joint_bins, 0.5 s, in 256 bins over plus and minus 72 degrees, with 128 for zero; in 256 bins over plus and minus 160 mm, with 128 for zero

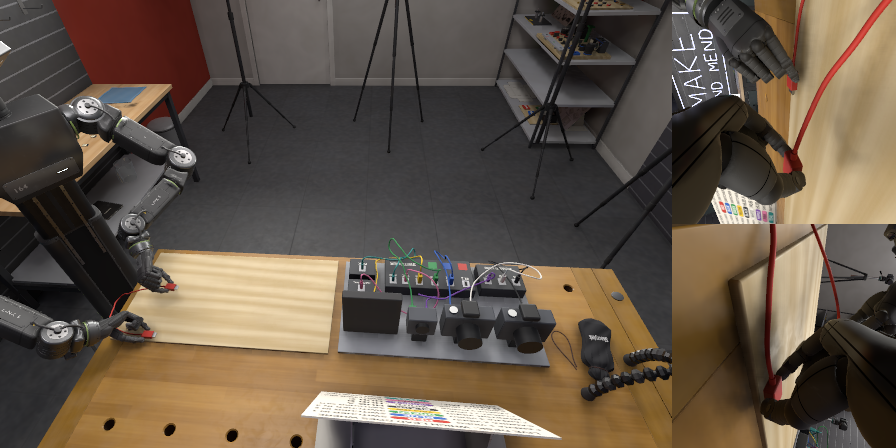R joints 69 22 -106 47 -14 47 13, 625 -59 20, 60 46 -65, -60 80 0, 12, tips 13 22 105, 13 56 105, 5 37 62, -8 34 55, -18 33 50. L joints 51 32 -79 102 3 -57 10, 574 65 68, 63 38 -68, -51 86 1, 8, tips 13 -25 104, 13 -53 105, 5 -38 53, -9 -36 47, -18 -35 43. Torso joints 845. Base. Camera 1418 -106 925, -50 54 -68, 76 65 -4

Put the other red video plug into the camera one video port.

128 128 128 128 128 128 128 0 130 144 123 130 112 122 128 128 126 128 128 126 128 128 127 128 128 128 128 128 128 128 0 128 128 128 128 128 128 128 128 128 128 128 128 128 128 128 128 128 128 128
